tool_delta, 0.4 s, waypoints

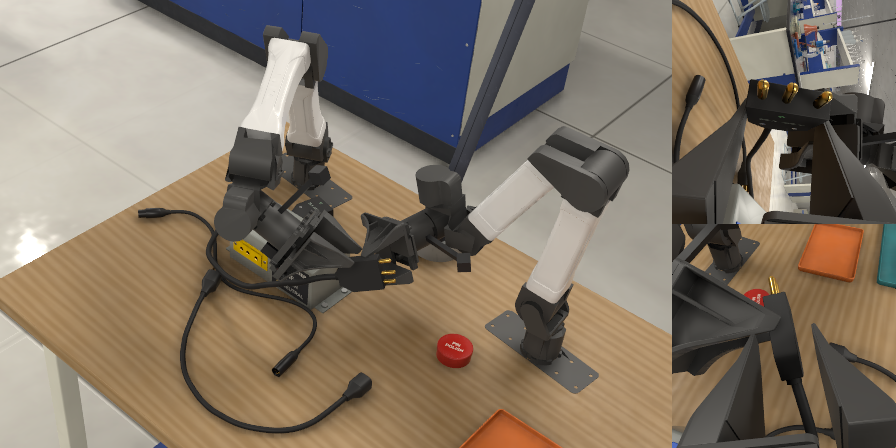R 85 1039 1211, 81 47 -35, -30 -19 -94, 43. L 121 1067 1208, -80 8 -59, -28 -92 27, 53. Camera 1234, 4 63 78, 100 -6 0

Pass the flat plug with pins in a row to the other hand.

R499501503500503498501 L501497500500500500490
